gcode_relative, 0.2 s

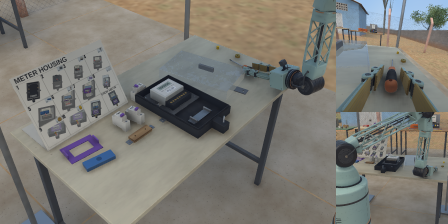R 792 -458 29, 94 -21 -26, -21 -98 0, 55. Camera 82 963 966, 52 -58 -62, -74 -67 0

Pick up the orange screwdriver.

G91 G1 X-0.5 Y0.8 Z-4.2
